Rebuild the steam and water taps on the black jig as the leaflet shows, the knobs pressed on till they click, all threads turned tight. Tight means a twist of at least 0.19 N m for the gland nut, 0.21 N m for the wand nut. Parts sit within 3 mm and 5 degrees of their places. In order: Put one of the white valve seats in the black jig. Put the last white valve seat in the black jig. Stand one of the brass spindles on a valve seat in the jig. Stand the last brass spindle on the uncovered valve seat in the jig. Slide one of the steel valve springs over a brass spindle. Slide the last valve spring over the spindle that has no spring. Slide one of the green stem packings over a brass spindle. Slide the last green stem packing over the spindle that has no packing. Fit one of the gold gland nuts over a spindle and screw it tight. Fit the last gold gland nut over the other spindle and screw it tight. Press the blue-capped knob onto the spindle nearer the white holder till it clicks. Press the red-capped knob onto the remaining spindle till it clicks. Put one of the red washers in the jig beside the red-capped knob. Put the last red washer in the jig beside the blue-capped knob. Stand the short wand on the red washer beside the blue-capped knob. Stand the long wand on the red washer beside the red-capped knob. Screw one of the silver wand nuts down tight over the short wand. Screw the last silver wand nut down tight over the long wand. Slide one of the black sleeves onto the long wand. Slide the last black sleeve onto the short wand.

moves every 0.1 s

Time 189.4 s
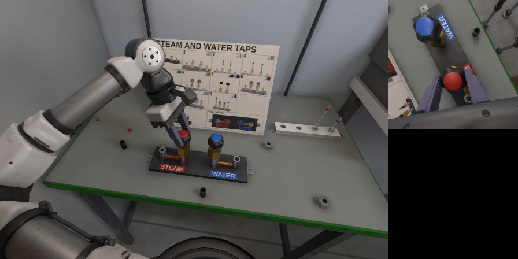C545 R493603336531594486459500409039e418576280 E508546

R500501500
hold
hold
R500500500
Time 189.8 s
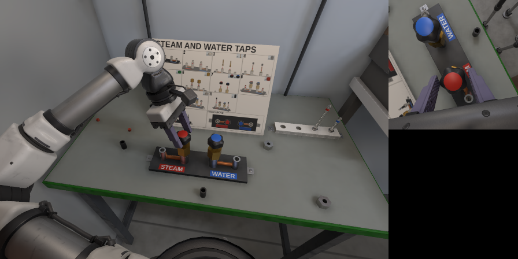C545 R493603337531594486459500409050e417576280 E508546

hold
R500498500
R500488500
R498476501500500500475e502483501
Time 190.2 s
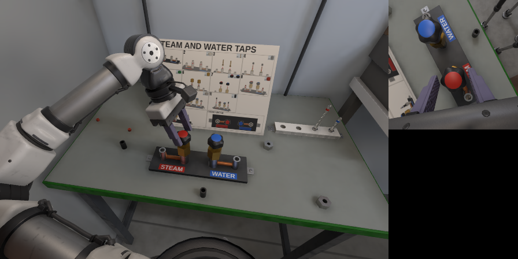C545 R493599336531594486459500409050e418575280 E508546

R487469507500500501500e503465495
R475470515501499504500e504454489
R461480523503497508500e505458488
R453492528505496511500e504472491
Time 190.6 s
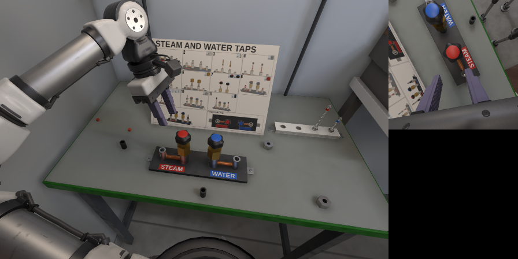C545 R480589344524597489462499408033e419559277 E508546

R449500529505496512500
R448504529505496512500
R448507529505496512500
R448509530505496512500
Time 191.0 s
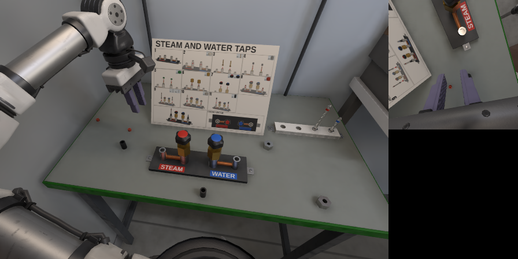C545 R458591357508600497467500406025e420555276 E508546

R449513529504496512500
R450516529503497512500
R451520528504497511500
R452522527504497511500
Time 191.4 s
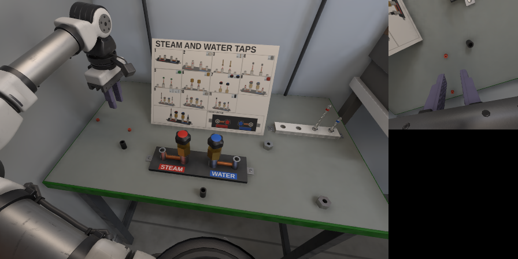C545 R437597368492600502472500404025e421555280 E508546

R453525527503497511500
R455527527503497511500
R455529526503497511500
R456529525503497511500
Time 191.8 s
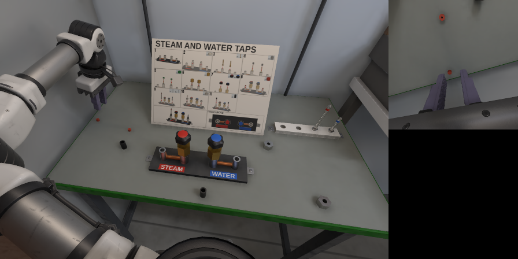C545 R418608380477597505476499403025e423559286 E508546

R459532524503497511500
R464534521503497509500
R477532514
R490527507501500502500
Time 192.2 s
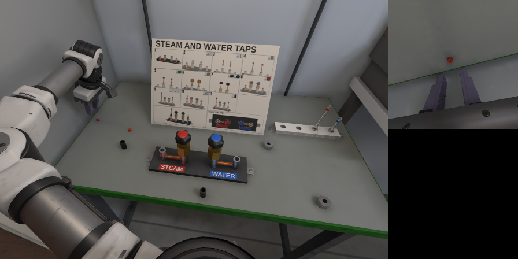C545 R405621387467594507480500402025e425565292 E508546

R498516502
R500506501
hold
hold
R500508500
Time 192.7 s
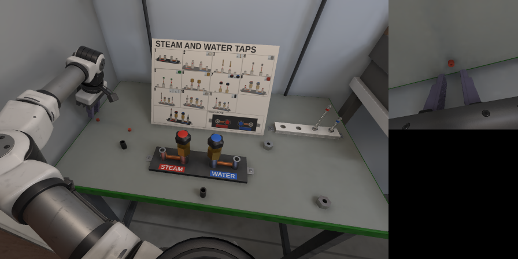C545 R404624387467594507479500402025e425567292 E508546

R499515501
R499517501
R500515501
R500509500
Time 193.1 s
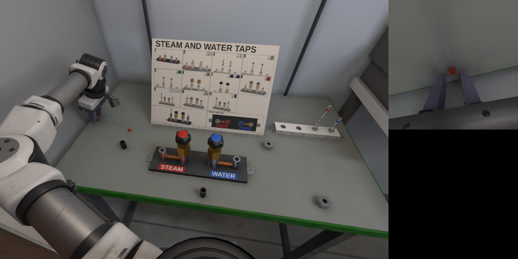C545 R404630388467594507479500402025e424570293 E508546

hold
hold
R500500500500500500482
hold
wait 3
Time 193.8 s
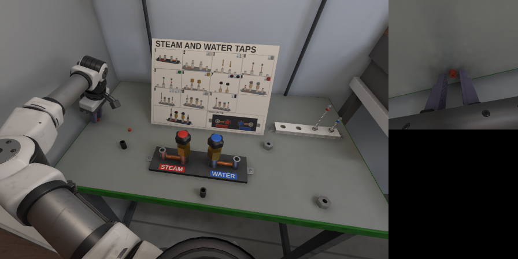C545 R404631388467594507479500402015e424571293 E508546

hold
hold
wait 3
R502489498
R506479496500498500500
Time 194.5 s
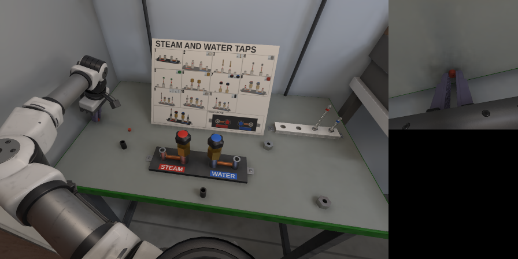C546 R404629387467594507479500402011e424570292 E508546

R514475490500492500500
R522479484500484500500
R527484480500475500500
R531488477499469500500
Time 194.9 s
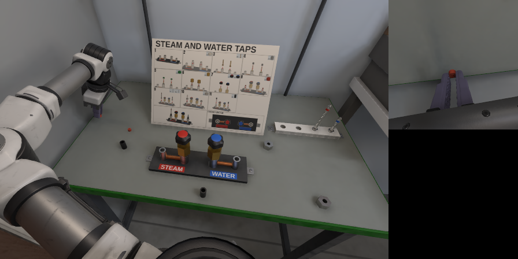C545 R413620381466594500501501400011e424564291 E508546

R535490475499466500500
R538491473500465499500
R540492471500465499500e504484499
R541492470499465499500e505481498
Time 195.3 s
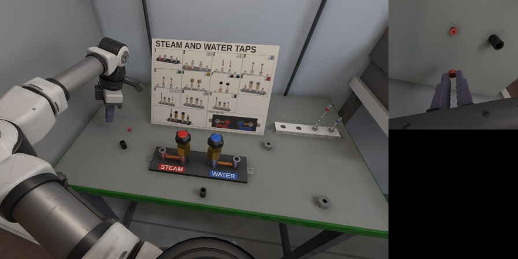C545 R428616370470594484550501413011e426559291 E508546

R543492471499465499500
R543492472500465499500
R542492472500465500500
R542492471499465499500
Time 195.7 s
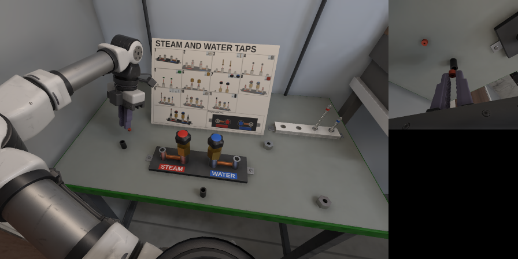C545 R446612357482594471586501448011e426554289 E508546

R543492472499465499500
R542492474500464499500
R539494476500464499500
R536497478500466499500e494499487
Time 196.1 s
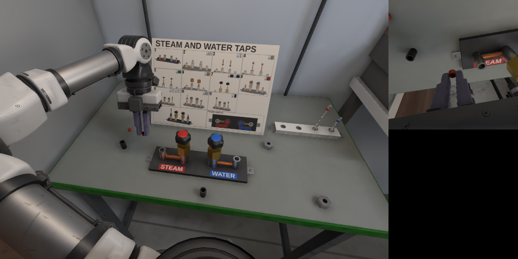C545 R463609346499594466600501498011e425550284 E508546

R533501481500471499500
R529506483500478499500
R519513488499488499500
R510517494
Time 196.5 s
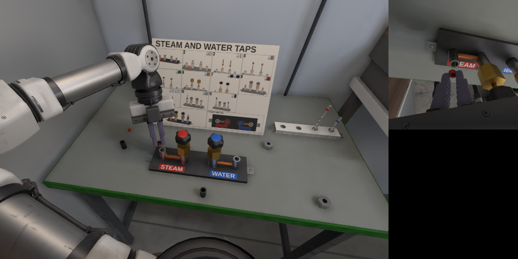C545 R475612339510594467596500530011e423550280 E508546

R504512499500499500500
hold
R500500500
hold
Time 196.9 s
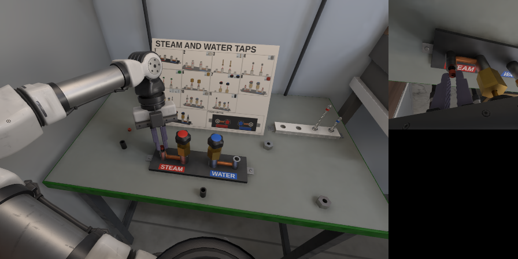C545 R476615338510594467595500530011e423551280 E508546

hold
R500502500
R500504500
R500504500
R500504500
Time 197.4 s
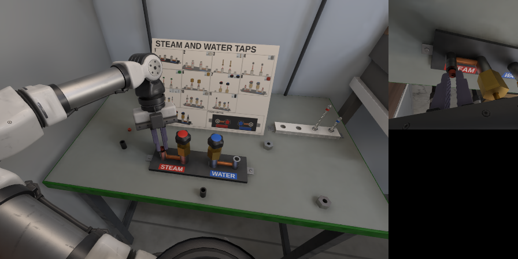C545 R476616338510594467595501530011e423552280 E508546

R500504500
R500504500
hold
hold
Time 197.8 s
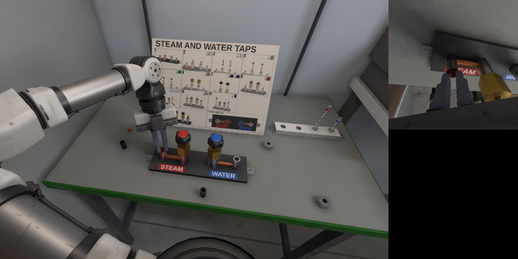C545 R476617338510594467595501530011e423553280 E508546

hold
R500500500500500500510
hold
hold
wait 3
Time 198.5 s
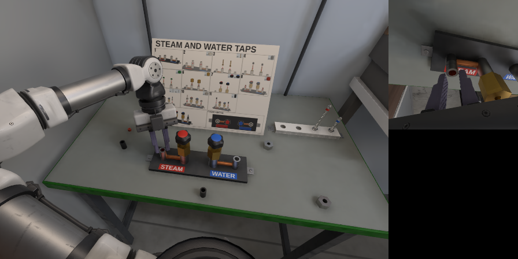C545 R476618338510594467595501530021e423553280 E508546

R498494502
R495483504
R490480509501505500504
R482486516503515501500
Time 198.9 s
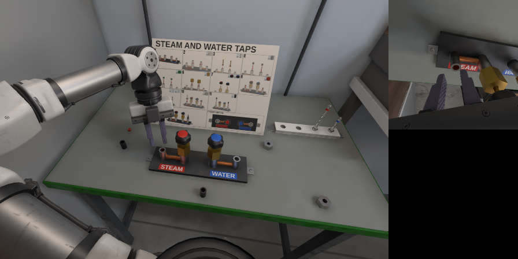C545 R473611341508594468597500525025e423551281 E508546

R476494521506523501500
R474500523508529500500
R472503525509532500500
R470505529509533499500
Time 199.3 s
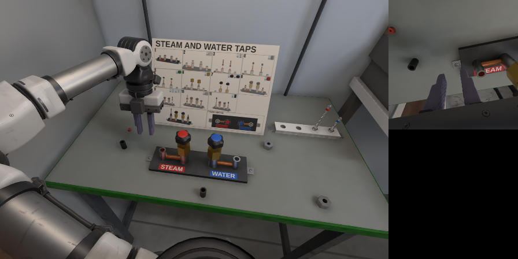C545 R461611352496598478598500482025e423553283 E508546

R469507530509533498500
R469508530509533497500
R472508529508533496500
R475508526507533495500
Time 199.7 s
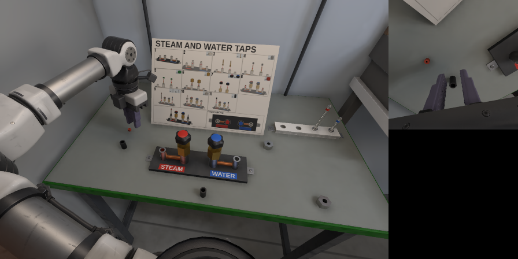C545 R449615364495600492579499438025e421560283 E508546

R477510524506530495500
R478513522505525496500
R483517518504517497500
R489521511502508498500
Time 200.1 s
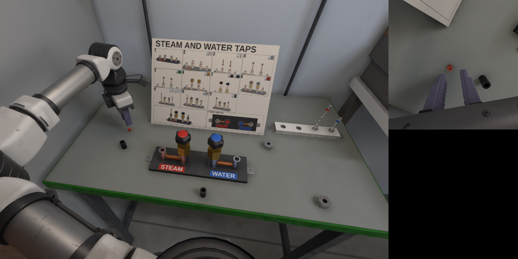C545 R441621373500600500555500417025e420567284 E508546

R494517505
R498508502
hold
R500500500
hold
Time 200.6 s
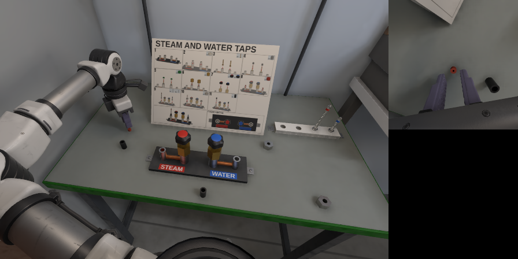C545 R440624374500600500555500416025e420570285 E508546

R500504500
R500511500
R500516499
R500516499
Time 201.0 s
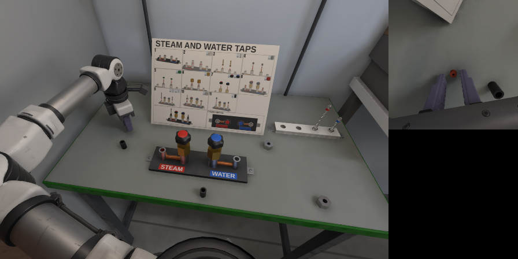C545 R440629373500600500555500416025e420572285 E508546

R500512500
hold
hold
R500500500500500500482
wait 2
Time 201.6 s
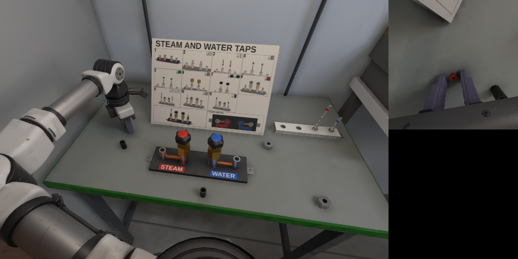C545 R440631374500600500555500416025e420573285 E508546

hold
hold
hold
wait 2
R500488500
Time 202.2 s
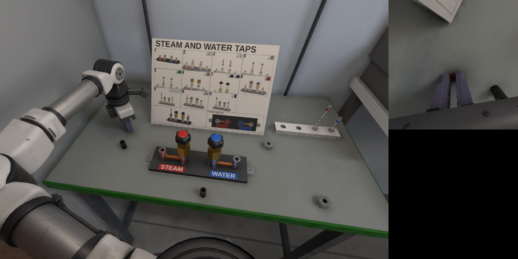C545 R440631374500600500555500416011e420573285 E508546

R500474500
R501460499
R503452498
R506448497
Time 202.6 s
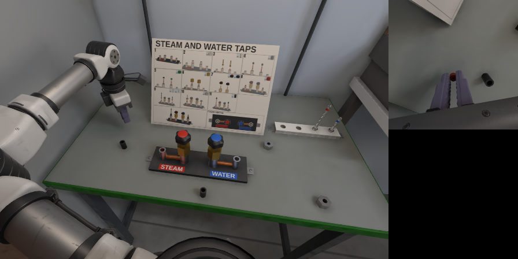C545 R440616373500600500555500416011e421566285 E508546

R511448495500501500500
R518450492500506500500
R525455489499512500500
R535467484499518500500
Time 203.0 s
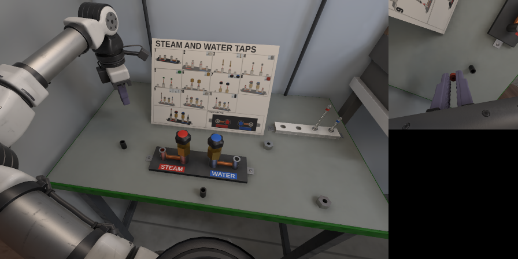C545 R447595370500600500547500412011e424555284 E508546

R543480480500522500500
R547491478500523500500
R548497478499523500500
R550500478499522500500
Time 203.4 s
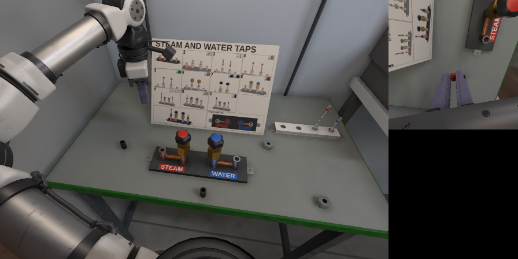C545 R467589361499600500516500401011e424552284 E508546

R550501477500522499500
R550500477500522499500
R550500477500522500500
R550501477499522500500
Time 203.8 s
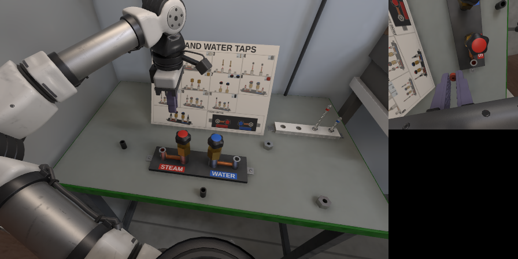C545 R488589351499600500483500401011e426552288 E508546

R550500477499522499500
R550500478499522499500
R550501478500522500500
R549504478500523500500
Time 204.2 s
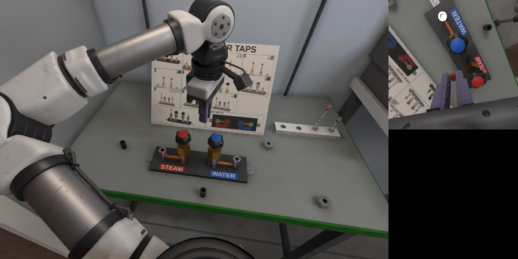C545 R509589341499600500452499412011e433551297 E508546

R547510478500523499500
R542522481500520499500
R535534484500516500500
R523543489499509500500
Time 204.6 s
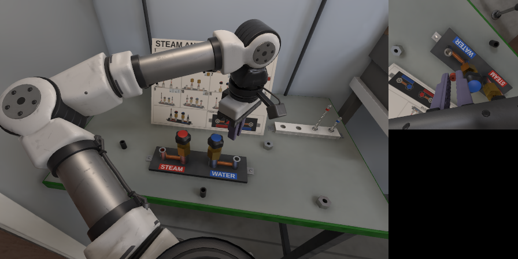C545 R527598332499600500429499430011e441554308 E508546

R513546494500503499500
R505538497
R502527499
R500514500
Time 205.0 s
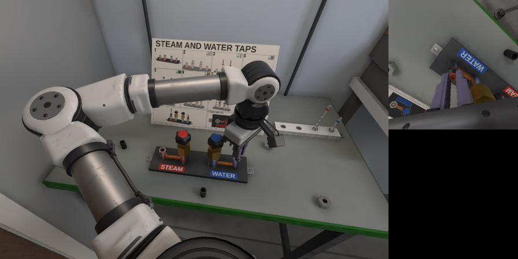C545 R531614331500600500427500432011e442561312 E508546

hold
hold
R500500500
hold
R500502500
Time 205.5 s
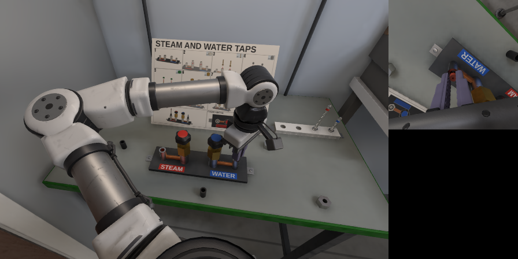C545 R531616331500600500427500432011e442562312 E508546

R500503500
R500504500
R500504500
R500505500
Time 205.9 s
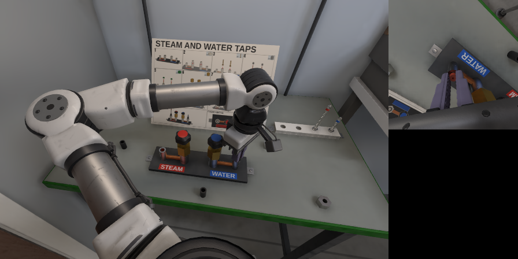C545 R530617331500600500427500432011e442562312 E508546

R500504500
hold
R500501500
hold
hold
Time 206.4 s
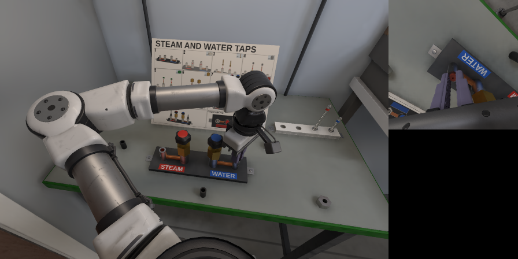C545 R530618331500600500427500432011e442563312 E508546

R500500500499500500510
hold
hold
hold
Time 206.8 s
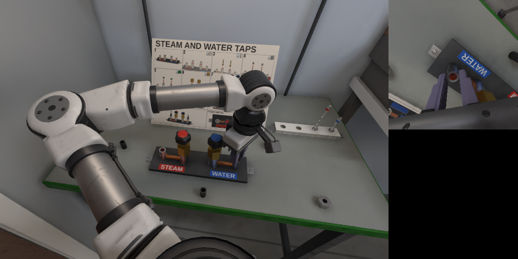C545 R530618331500600499427499432021e442563312 E508546

R501498500
R503489501
R507480502501500500503
R520476505501501501500
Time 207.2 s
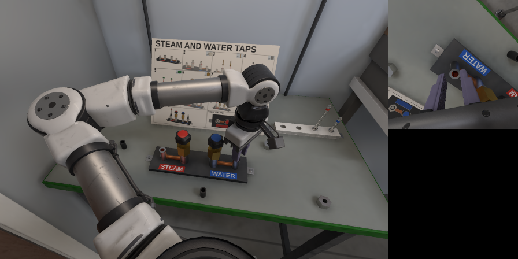C545 R532614331500600500427500432024e443561313 E508546

R535478508501502502500
R546484511502503502500
R549489512503503502500
R550492512503502502500
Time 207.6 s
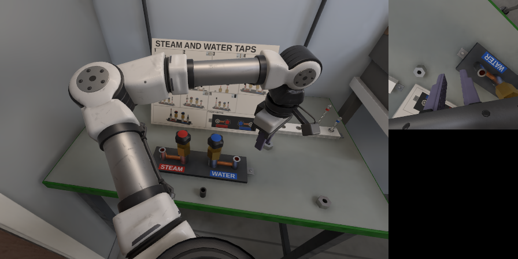C545 R549607335497600502424499435024e461554323 E508546

R550494511502502502500
R550494512502503501500
R550494513503503501500
R550494515503502501500
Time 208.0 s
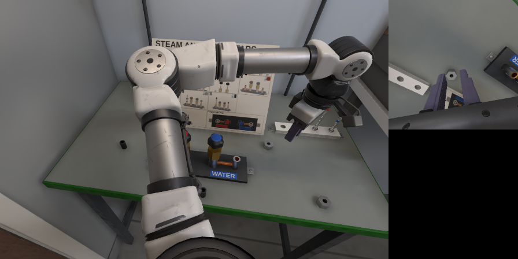C545 R571604340494600506422499438024e484551330 E508546

R549494517503502502500
R548494520503503502500
R547494522503503501500
R546494524503503501500
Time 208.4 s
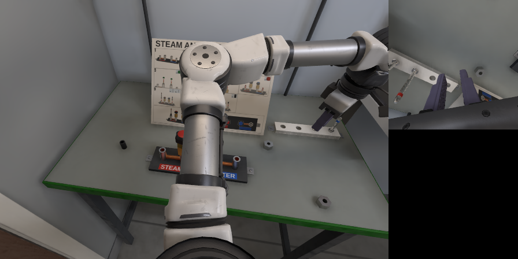C545 R592601348492599509420499440024e507550331 E508546

R544494526503503501500
R544495529503503501500
R542497531504502502500
R540502530504502502500
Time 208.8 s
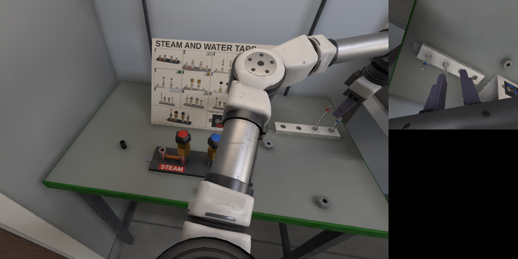C545 R611599360490599514418499443024e530552327 E508546

R536507528503502501500
R524513520502502500500
R511517510
R503512505
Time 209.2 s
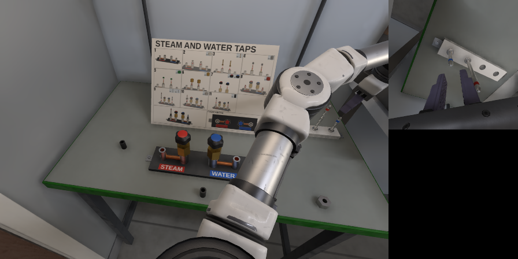C545 R622603367489598516416500445024e546558322 E508546

hold
hold
hold
R499509500
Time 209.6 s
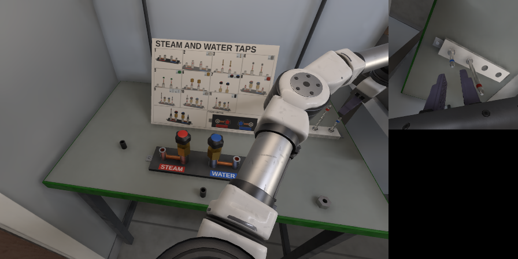C545 R622604368489598517416500445024e546558322 E508546

R500519500
R500529500
R500532500
R500528500
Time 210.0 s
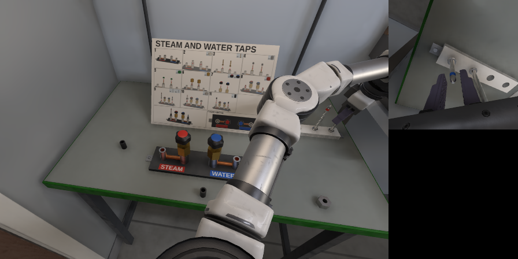C545 R622617368489598517416500445024e544563324 E508546

R500520500
R500510500
R500503500
hold
R500500500500500500476
hold
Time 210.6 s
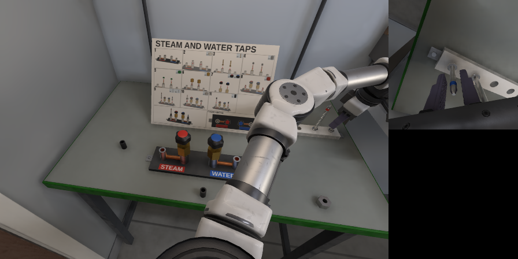C545 R622620368489598517416500445024e544565325 E508546

hold
hold
hold
hold
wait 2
